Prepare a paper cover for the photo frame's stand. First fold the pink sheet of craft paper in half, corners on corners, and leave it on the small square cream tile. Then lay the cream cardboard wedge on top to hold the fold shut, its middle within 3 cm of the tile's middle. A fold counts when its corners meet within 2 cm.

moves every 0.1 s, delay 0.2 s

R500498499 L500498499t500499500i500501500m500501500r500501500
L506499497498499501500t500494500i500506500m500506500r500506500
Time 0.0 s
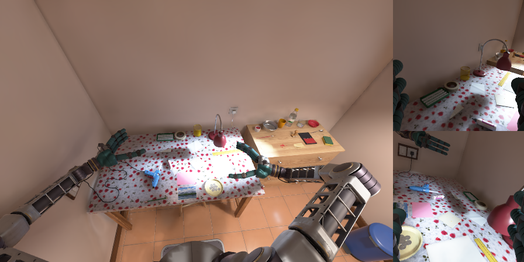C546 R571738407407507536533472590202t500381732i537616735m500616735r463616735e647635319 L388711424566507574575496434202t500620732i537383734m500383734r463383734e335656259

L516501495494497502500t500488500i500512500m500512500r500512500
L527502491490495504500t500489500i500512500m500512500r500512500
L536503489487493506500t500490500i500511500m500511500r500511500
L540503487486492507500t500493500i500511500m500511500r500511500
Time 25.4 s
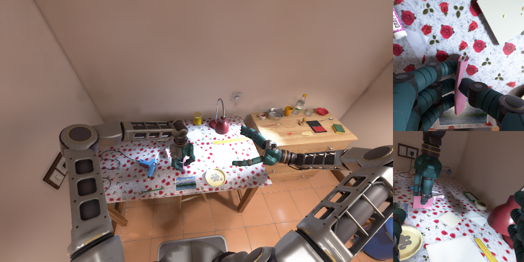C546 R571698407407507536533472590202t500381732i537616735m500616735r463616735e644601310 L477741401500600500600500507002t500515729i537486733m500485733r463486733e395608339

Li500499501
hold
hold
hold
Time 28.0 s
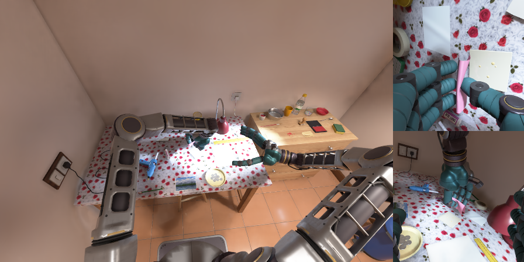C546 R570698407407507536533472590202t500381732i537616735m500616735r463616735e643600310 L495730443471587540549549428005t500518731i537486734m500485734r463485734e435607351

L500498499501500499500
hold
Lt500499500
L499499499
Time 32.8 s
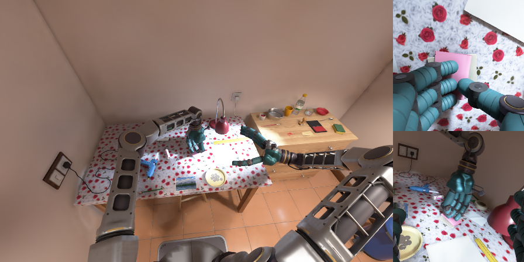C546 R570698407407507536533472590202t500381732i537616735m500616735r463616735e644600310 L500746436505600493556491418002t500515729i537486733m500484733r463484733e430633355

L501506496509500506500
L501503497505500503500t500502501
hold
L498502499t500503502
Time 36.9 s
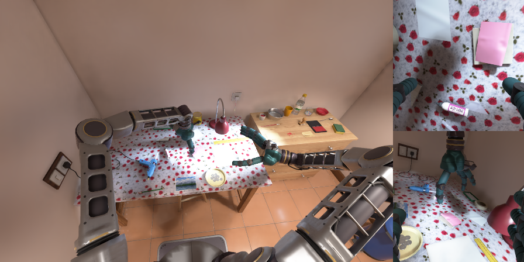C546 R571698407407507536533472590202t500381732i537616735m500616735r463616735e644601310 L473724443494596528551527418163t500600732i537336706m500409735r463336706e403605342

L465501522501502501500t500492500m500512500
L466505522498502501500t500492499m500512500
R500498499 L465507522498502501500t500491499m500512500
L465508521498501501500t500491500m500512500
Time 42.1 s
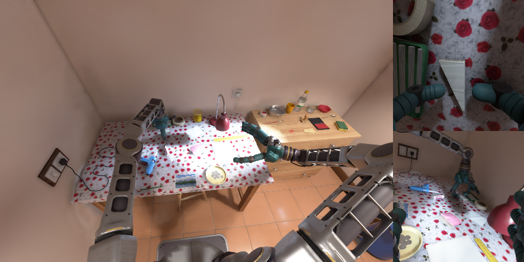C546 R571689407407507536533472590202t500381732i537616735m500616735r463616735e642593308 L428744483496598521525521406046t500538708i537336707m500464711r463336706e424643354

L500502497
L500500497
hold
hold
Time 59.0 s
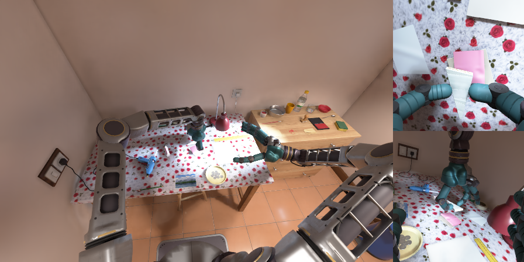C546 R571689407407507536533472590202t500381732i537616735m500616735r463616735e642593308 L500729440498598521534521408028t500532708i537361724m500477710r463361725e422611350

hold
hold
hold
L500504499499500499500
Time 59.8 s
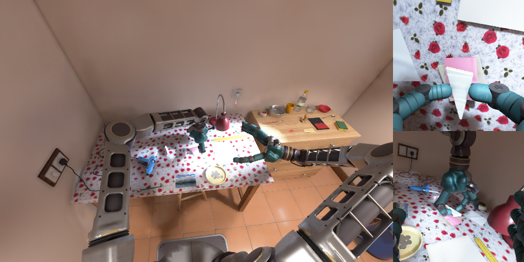C546 R571689407407507536533472590202t500381732i537616735m500616735r463616735e642593308 L502735439497599517534517407028t500532708i537361724m500477710r463361725e426616352

L499514499498500501500
L499513499499500500500
L500509500499500500500
L499504499
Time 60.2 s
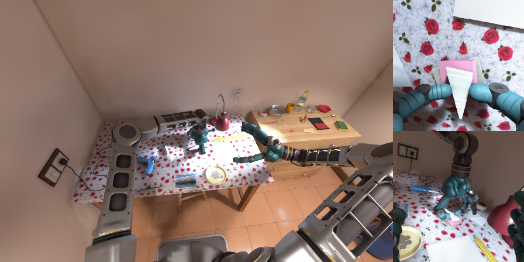C546 R570689407407507536533472590202t500381732i537616735m500616735r463616735e642593308 L502742439496599512533513407028t500532708i537361724m500477710r463361725e429621353

hold
hold
hold
L500498499500500500500m500503499
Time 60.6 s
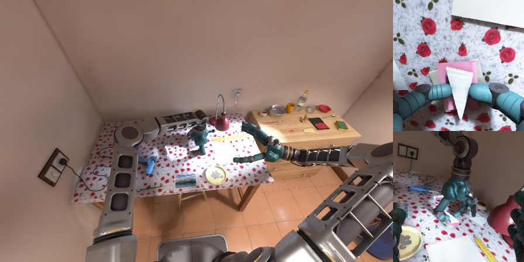C546 R571689407407507536533472590202t500381732i537616735m500616735r463616735e642593308 L502743439496599512533512407028t500532708i537361724m500477710r463361725e429622354

Lt500499500m500501500
Lt500501500m500499500
Lt500502500
L499498499t500503500m500497500
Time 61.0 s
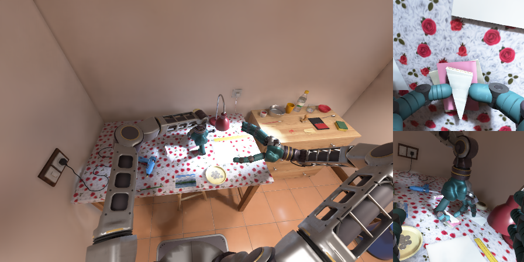C546 R571689407407507536533472590202t500381732i537616735m500616735r463616735e642593308 L502743439496599512533512407028t500532708i537361724m500476711r463361725e430622354

Lt500504500i500497498m500495500r500497498
Lt500505500i500486491m500491500r500486491
Lt500503500i500483488r500481487
L499497499t500501500i500484488r500482487
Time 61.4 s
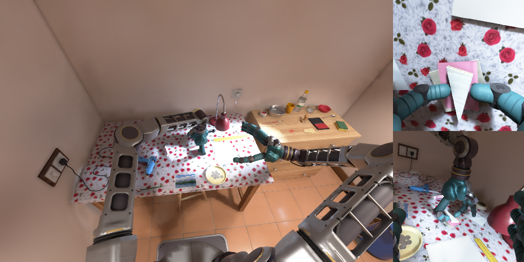C546 R571689407407507536533472590202t500381732i537616735m500616735r463616735e642593308 L502743439496599512533512407037t500536708i537357722m500471711r463357723e430622354

L499491499i500488491r500488490
L499484499t500499500i500492494r500493494
L499474499i500495496r500496496
L498468497i500498498e498490498
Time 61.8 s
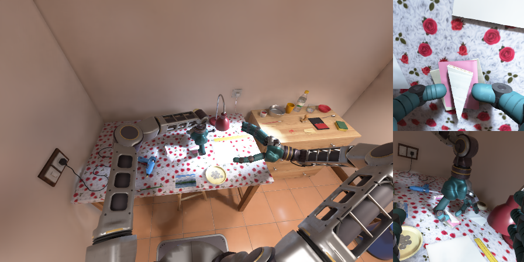C546 R571689407407507536533472590202t500381732i537616735m500616735r463616735e642593308 L502740439496599512533513407043t500537708i537338709m500467711r463338709e429620353

L493463494503500500500e487482494
L486464491506500499500r500499499
L481467488508500498500
L480472487508500498500
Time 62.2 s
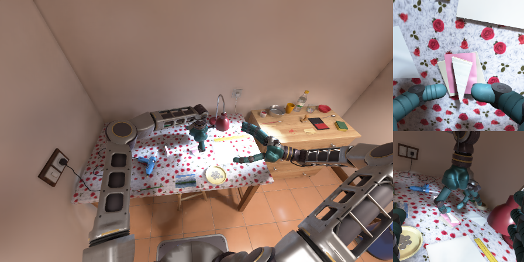C546 R570689407407507536533472590202t500381732i537616735m500616735r463616735e642594308 L499727437496598517533517407042t500537708i537336707m500467711r463337707e422611350

R499498499 L482477487507500498500
L484480489505500498500
L487484492503500498500
L490488494502500499500
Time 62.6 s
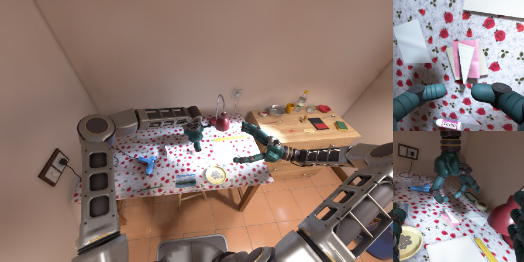C546 R571689407407507536533472590202t500381732i537616735m500616735r463616735e642594308 L493717433499596530534528410042t500537708i537336707m500466711r463336707e409599342

hold
hold
L500498499
hold
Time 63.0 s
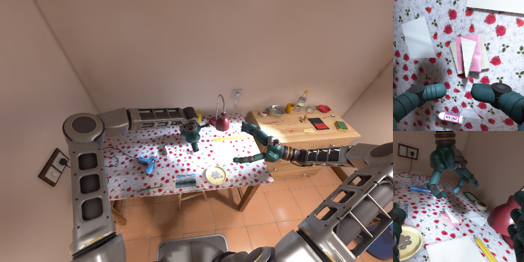C546 R571689407407507536533472590202t500381732i537616735m500616735r463616735e642594308 L490714432500595532534530411042t500537708i537336707m500466711r463336707e406596340

hold
L499498499
hold
hold
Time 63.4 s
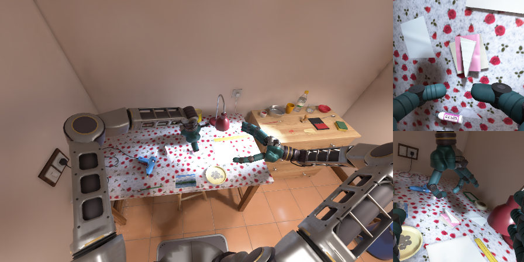C546 R571689407407507536533472590202t500381732i537616735m500616735r463616735e642594308 L490714431500595531534529411042t500537708i537336707m500466711r463336707e406596340

hold
hold
hold
hold
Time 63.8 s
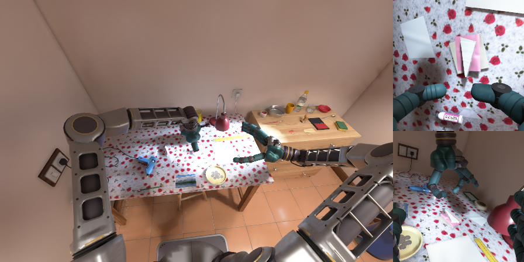C546 R571689407407507536533472590202t500381732i537616735m500616735r463616735e642594308 L490714431500595531534529411042t500537708i537336707m500466711r463336707e406596340

hold
hold
hold
hold
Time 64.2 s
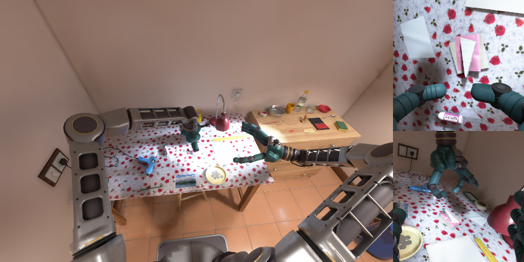C546 R571689407407507536533472590202t500381732i537616735m500616735r463616735e642594308 L490714431500595531534529411042t500537708i537336707m500466711r463336707e406596340

done
